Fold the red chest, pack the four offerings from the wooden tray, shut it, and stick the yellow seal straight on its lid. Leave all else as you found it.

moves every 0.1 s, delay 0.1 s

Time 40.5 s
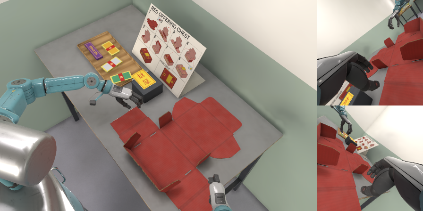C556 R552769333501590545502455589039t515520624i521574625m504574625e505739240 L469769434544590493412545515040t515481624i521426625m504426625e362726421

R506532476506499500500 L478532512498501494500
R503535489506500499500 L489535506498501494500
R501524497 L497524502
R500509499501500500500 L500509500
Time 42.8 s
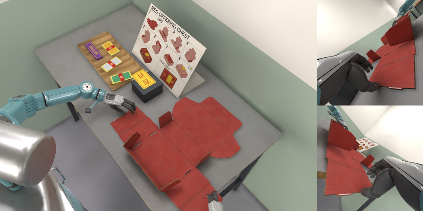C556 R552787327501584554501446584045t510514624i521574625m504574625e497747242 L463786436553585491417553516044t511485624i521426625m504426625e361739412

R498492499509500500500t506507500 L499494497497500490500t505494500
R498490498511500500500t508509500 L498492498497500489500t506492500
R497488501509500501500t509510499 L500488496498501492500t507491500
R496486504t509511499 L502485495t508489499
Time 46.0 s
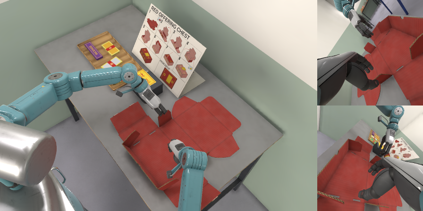C556 R515762366500600500466500594066t515507625i521587625m504587625e514730275 L499763423522596516430505571033t515476624i521428625m504428625e403717421

R465520535500489500500t500496500i500504500m500504500 L513516496505508501500
R472527528500492500500t500495500i500505500m500505500 L506510498
R482535518501495500500t500496500i500504500m500504500
R492542508501497500500t500495500i500504500m500504500 L500500500
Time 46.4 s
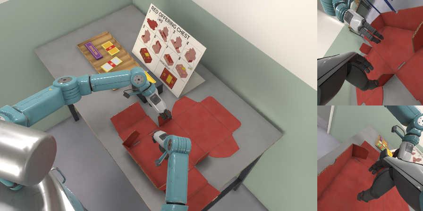C556 R502771380500600499453501588076t515501625i521593625m504593625e507732290 L504767422522596519437500578035t515478624i521429625m504428625e412717416

R497538502i500503500m500503500
R500520500
R500505500
hold
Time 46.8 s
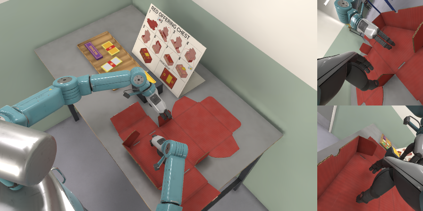C556 R501783381500600500451500587084t515497625i521596625m504596625e502736292 L504767422522596519437500577035t515478624i521429625m504428625e412717416

hold
R498506504500501500500 L499507504500501500500t500498500i500502500m500502500
R496512507500502501500 L498514507500502500500t500496500m500501500
R497516506 L499518505t501487497i500508498m500504499
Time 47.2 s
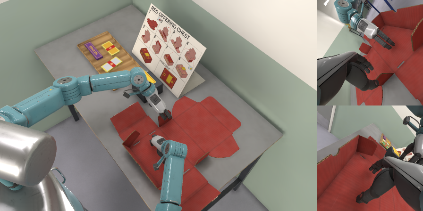C556 R500785382500600500452500588084t515497625i521596625m504596625e502737292 L504769423523596519437500578033t515477624i521430625m504429625e412717416

R499515502500501500500 L500518501t500497500i500504500m500504500
R500513500 L500512500t500498500i500503500m500505500
R500511500 L500506499t500501501i500501501
R500511499 Lt500498500i500503500m500504500
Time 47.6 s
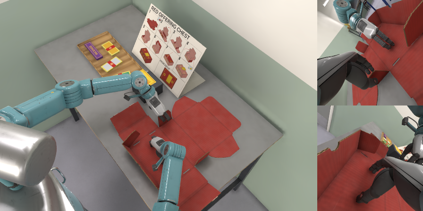C556 R500790383500600501453499588084t515497625i521596625m504595625e500738294 L503775424523596518438500578023t515471624i521434625m504434625e414720414

R500513498 L501502500t500498500i500504500m500504500
R501514498m500503501 Li500501500m500501500
Rt500503500 Lt500493499i500504499m500502499
Rm500505502 Lt500500501i500501500m500502500
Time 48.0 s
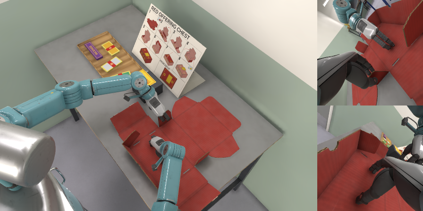C556 R499790384500600501453499588085t515495624i521596625m505593624e499738294 L503775423523596519438500578017t515470624i521437625m504437625e414720413

Rt500504500m499506502 L502500500t500498501i500503501m500504501
Rt500505501 Lt500501500i500499500m500499500
Rm499507502 Lt501486496i499508497m500504498
Rt499506501m499508502 Lt500498500i500501500m500501500
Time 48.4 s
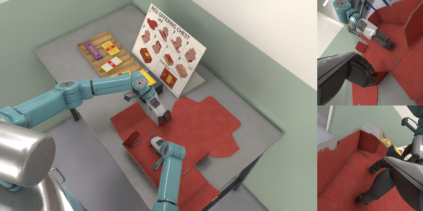C556 R499790383500600502453498588085t516495624i521596625m505593625e499738294 L504775423523596519438500578013t515467624i521440625m504439625e414720413

Lt500498501i500502501m500503501
Rt499507501m498509502 Lm500502501
Lt501492498i500505498m500503499
Rm498509501 L501501501499500500500t500499500i500501500m500501500
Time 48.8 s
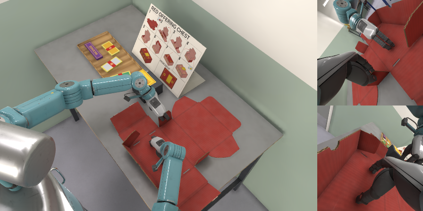C556 R500790383500600502453498588084t516496624i521596625m505594625e499738294 L504775423523596519438500578006t515463624i521443625m504442625e414720413

Rt499507501m498510501 Lt500494498i500504499m500502499
L502502500t501486494i499510496m500505498
Rm498511501 L502502499t503475488i499517492m500509496
R500514498t499508501 L502502500t503475488
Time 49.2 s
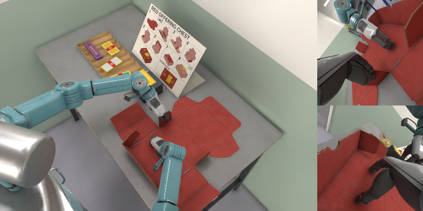C556 R500790383500600502453498588084t515496624i521596625m505594625e499738294 L504775422523596518438500578000t516459623i521446624m504445624e414720413

L500502501501500498500i499516493e494499504
Rm497511500 L498502500503500496500
Rm497511500 L495503498506500493500t503477489
Rm497512500 L493503496507500491500
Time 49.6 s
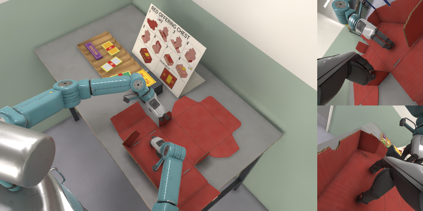C556 R500790383500600502453498588084t515497624i521596625m504596625e499738293 L504775422527594521438500578000t516458623i522446624m503445624e412720414

Rt499508501 L491503494508500490500
Rm498509500 L489503493508500490500
L487504491507500490500
Rm499506501 L486505491506500492500
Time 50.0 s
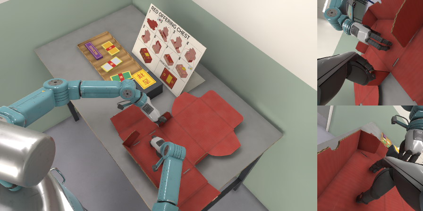C556 R500790383500600502453499588087t515497624i521596625m503600625e499738294 L501774420541586532438500578000t515458623i522446624m503445624e400723419

Rm500504501 L485507489504501495500
Rt498509502m500503501 L484508489502501497500
Rm500502501 L484510489
Rm500501501 L485512489500500502500
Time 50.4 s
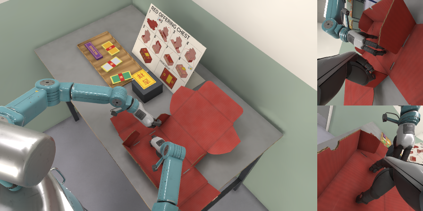C556 R500790383500600502453499588087t516496624i521596625m503601625e499738294 L495775415548580537438501579000t515458623i522446625m503446624e390726420

Rt499507501i500498501m501501501 L488511491
Rt500511501i500494501m501497500 L493508496499500502500
Rt500517501i499490501m501495500
Rt500522501i499488501m501493501 Lt506476489i498516492m501507497
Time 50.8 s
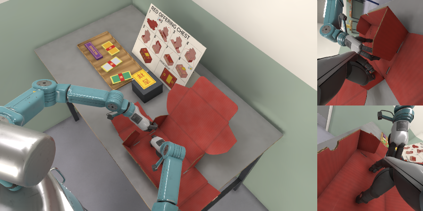C556 R500790383500600501453499588086t516496625i521594626m504600625e499738294 L492777413548580537438501578000t514458623i522446625m503446624e386727421

Rt500521501i499490501
R500513496t500516501i500493501m501496501
R501508496t500511501i500496500
R501501495t500510500i500495500m500497500 Lt505474487i492515492
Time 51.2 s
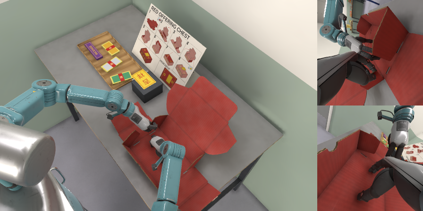C556 R499790384500600501453499588076t515503625i521591626m504598625e499738294 L492777413548580537438501578000t515460623i528448624m504447623e386727421

R503490492t501510500i500494500m500496500e509497491 L498505499
R506478489500499500500t501511499i500493500m500495500 L498505499
R508470487t500491499i501505499 Lt506474487i492516491
R508468486500498500500t499491499i501504499
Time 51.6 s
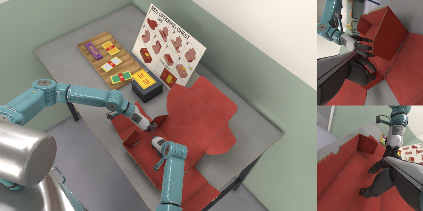C556 R501784380500600500452500588058t516515625i521584626m504593626e502737291 L492777413548580537438501578000t515460623i527448624m504447623e386727421

R508468486m500496500
R509468486500499501500t500500499i500499500m500498500 Lt509475487i498516492
R509471484500499501500t500502500i500498500m500495500 Li499515493
R508474482t500506500i500496500m500499500
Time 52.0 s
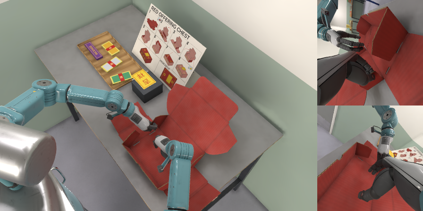C556 R505770374500600500451499587068t515506624i521588626m504590626e508733286 L492777413547580537438501578000t513459623i518447624m504446624e386727421

R507479480499498500500t500503501i500499500m500498500 Li502513495
R507484478499497500500t500505500i500496500m500495500 Lt510475488i500515493
R507489476i500495500
R506493474500498500500t500503500m500495500
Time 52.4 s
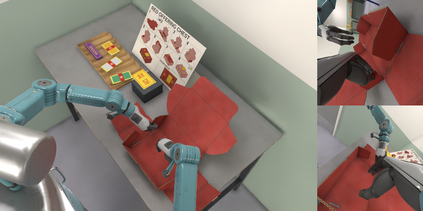C556 R508762365500600500448500586059t515511625i521584626m504585626e512730279 L492777413547580536438501579000t513458623i517447624m504446624e386727421

R506496472500497501500t500504500i500495500m500495500 Li503513494
R506498472t500504500i500495500m500495500
R505501474499498500500t500504500i500495500m500495500
R504503478500498500500t500504500i500494500m500494500 Li501515494
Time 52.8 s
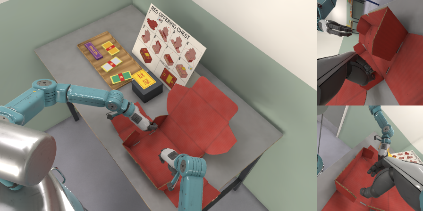C556 R511760353500600500446500584048t515515624i521578626m504579626e514730269 L492777413547580536438501579000t514458623i519446624m504446624e386727421

R503508484t500504500m500494500
R502511489500499500500t500504500i500495500m500494500
R501513494t500504500m500496500
R501515496t500504500i500495500m500495500
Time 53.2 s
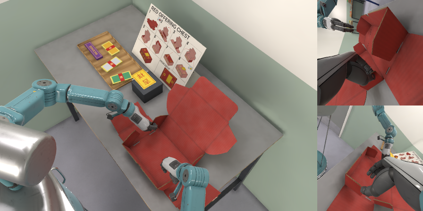C556 R512763347500600501444500583037t515520624i521572626m504572626e514731262 L492777412547580536438501579000t514458623i517447624m504446624e386727421

R501517498t500504500
R500518500t500505500i500495500m500494500
R500518501t500505500
R500517500t500505500i500495500m500495500
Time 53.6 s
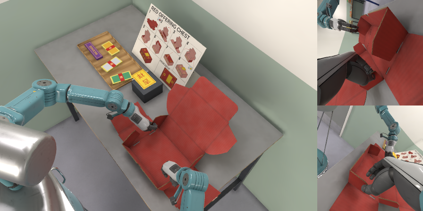C556 R512770346500600500444500583027t515524625i521567626m504567626e513734260 L492777412547580536438501579000t514458623i517447624m504446624e386727421

R500513500t500505500
R500508500t500503499i500497499m500498499
Rt500509498i500494498m500496499
Rt500502500i500499500m500499500
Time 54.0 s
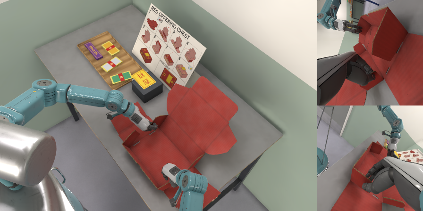C556 R512775346500600500444500583017t516530624i521562625m504563625e511735260 L492777412547580536438501579000t514458623i517447624m504446624e386727421

Rt500502500i500499500m500499500
Rt501509497i499494498m500497498
Rt502520493i499486495m500493497
Rt502520492i499487495m500493497
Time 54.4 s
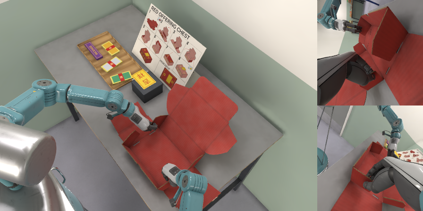C556 R512775346500600500444500583006t516537623i521557624m504559624e511736260 L492777412547580536438501579000t514458623i517447624m504446624e386727421

Rt501510496i500493498m500496499
Rt501508497m500498500
Rt501510496i500491497m500497499
Rt501515493i499488495m500495498
Rt502517492
Rt502518492i499487494
R501501501t502519492i499485494m500494498
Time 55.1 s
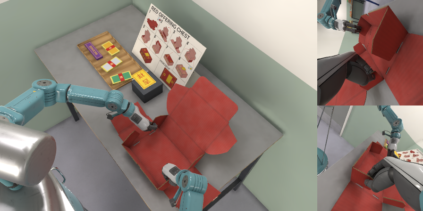C556 R512775346500600500444500583000t516542621i521554623m504555623e511736260 L492777412547580536438501579000t514458623i517447624m504446624e386727421

R504503503m500493498
R507505505t502520491 L499505500i502515492m501506497
R508507506t502521490i499484493m501492497 L496508497
R507508506 L492512494
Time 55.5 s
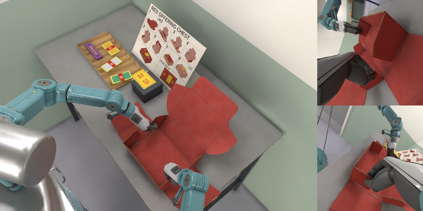C556 R514776348500600500444499583000t516541622i521553624m504555624e511735261 L492777412547580537438501579000t513459623i517447624m504446624e386727421

R506509505 L490515493
R505511504 L491516494
R504513503t500523489 L492517495
R503513502499499500500 L493517496
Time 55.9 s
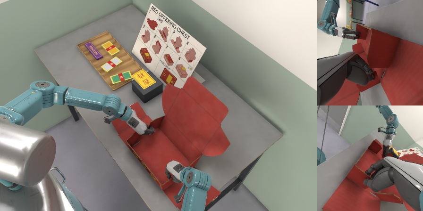C556 R516778351500600501444499583000t518540622i527551623m505554624e511736265 L488781409548580537438501579000t514458623i517447624m504446623e383729420

R502511500 L493518497501499500500
L495517497502500499500
Rt501524489i492485492 L496515499501500499500
R499507498 L498513499501500499500
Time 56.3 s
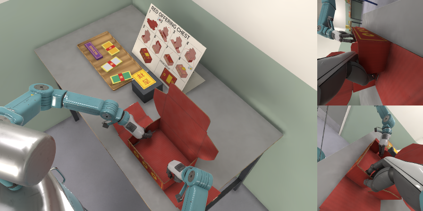C556 R517779351499600501444499583000t518540622i527551623m505554624e511736267 L486786408549578538438500579000t515459623i517447623m504446623e381731419

L498513500501499499500
L499512500
L499510501
hold
